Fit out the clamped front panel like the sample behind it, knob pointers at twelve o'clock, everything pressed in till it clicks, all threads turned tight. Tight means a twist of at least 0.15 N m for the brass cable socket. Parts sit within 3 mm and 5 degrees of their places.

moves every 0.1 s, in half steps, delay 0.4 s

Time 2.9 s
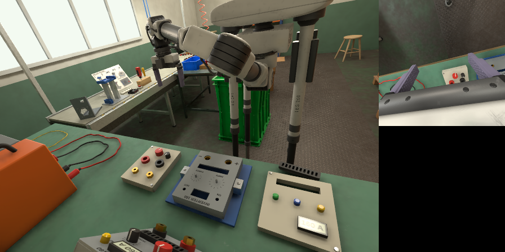C530 R473559442500600501586500450110e524524372

hold
R500494500
R500480500e500482500
R500464500e500464500
R500450500e500452500
R500448500e501450501
R500450500e500452503
R500458500e500458500
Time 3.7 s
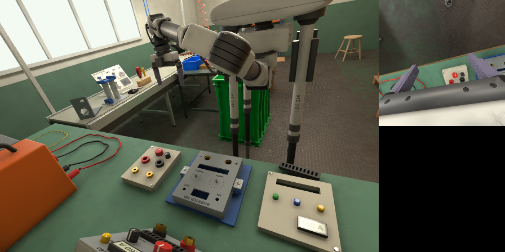C530 R473555442500600501586500450110e524521373

R500472500e498466496
hold
R500500500
hold
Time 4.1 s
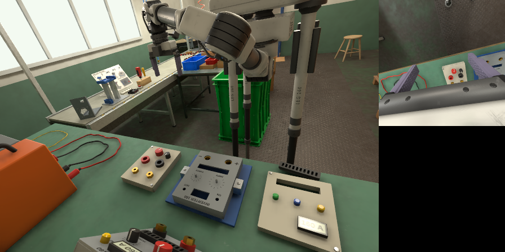C530 R473545442500600501586500450110e524511373

hold
hold
R509504484
R521510465500498500500
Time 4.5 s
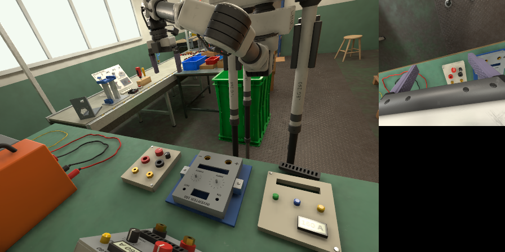C530 R473544442500600501586500450110e524509372

R536518438500494500500
R549524421500490500460
R556528408500484500460
R558530405500478500460
R558530405500472497500
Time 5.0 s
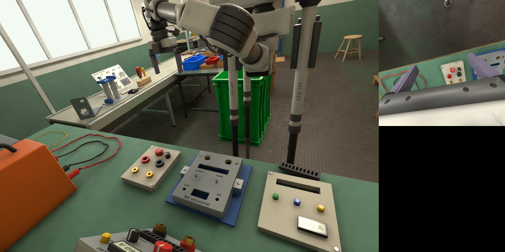C530 R476545438500600501587500451110e530511368

R558530405500466497460e623516473
R557528406499462499464e632498487
R556526408499460499500e626504494
R554526409500462500500e612520498
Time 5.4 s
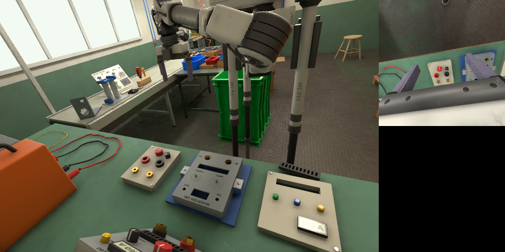C530 R487551420499600501592501462089e549520357

R553528411500462500500e612512509
R554528409499462499500e613496521
R556528410499460499500e603500525
R554528409500460500500
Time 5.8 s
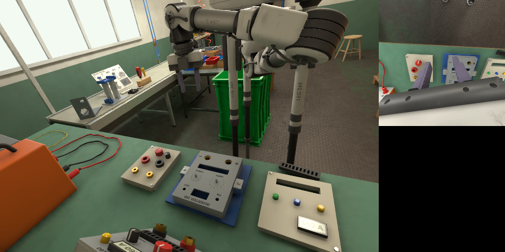C530 R497556403500600501599500484046e569520355

R553528411500462500500
R554526409499462499500
R553526411499462499500e565514526
R554528409499460499500e563486538
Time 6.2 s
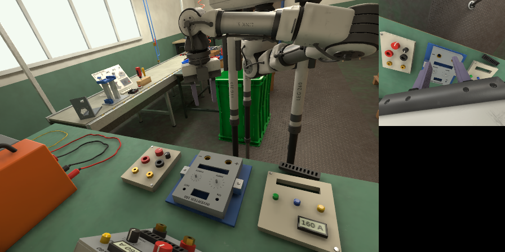C530 R509562383500600501599500514046e596524359

R554528409500460500500e559482539
R556526410499460499500
R553526411500462500500
R553528411499462499500
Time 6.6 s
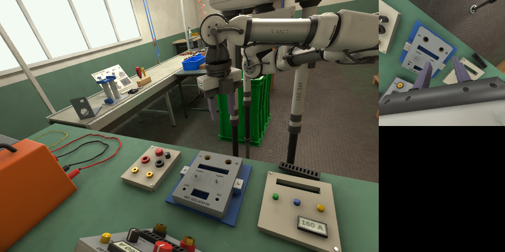C530 R519567367500600501593500537046e606527362

R554528409499462499500
R556528408497462500500
R557530406499464501500
R557536406500468500500
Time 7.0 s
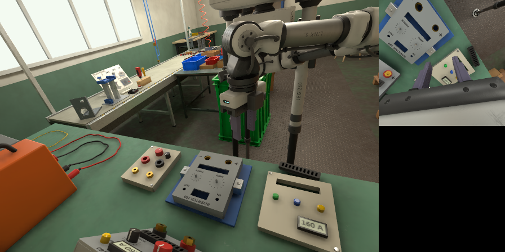C530 R531573347500600502577499563046e617527369

R556544408499472499500
R549558415499480499500
R543572425499486499500
R532584446
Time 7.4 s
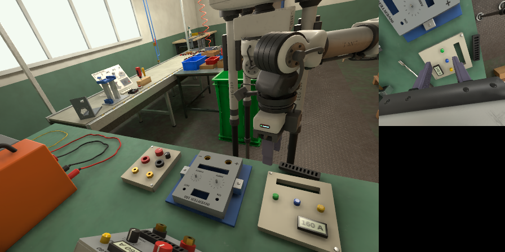C530 R541578330500600501561499579046e620530370

R519584466
R508570485499500501500
R501550493
R501526499
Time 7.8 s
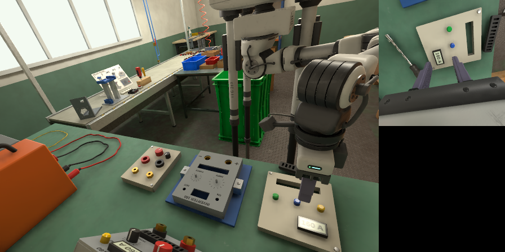C530 R553592312500600501547499588046e620538369

hold
hold
hold
R499508499
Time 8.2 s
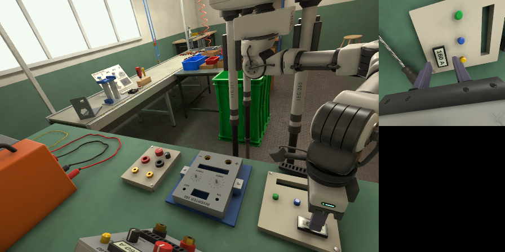C530 R554605308500600501546499589046e621543368

R500518497
R500528497499500501500
R499528499
R500524500
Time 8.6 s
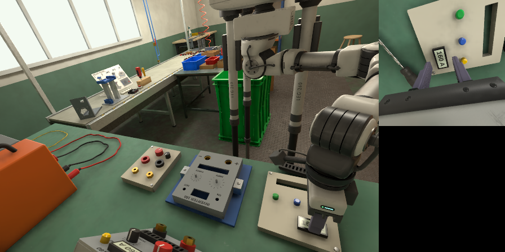C530 R554605309500600501547499589046e621543368

R500516500
R500508500
hold
hold
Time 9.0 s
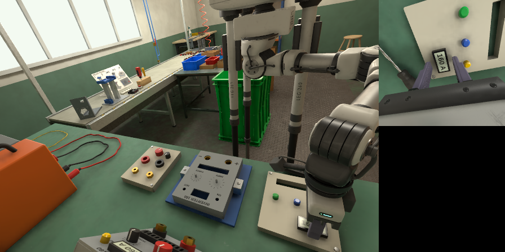C530 R554611308499600500547500589046e621546368

R500500500500500500460
R500500500500500500460
R500500500500500500460
R500500500500500500460
hold
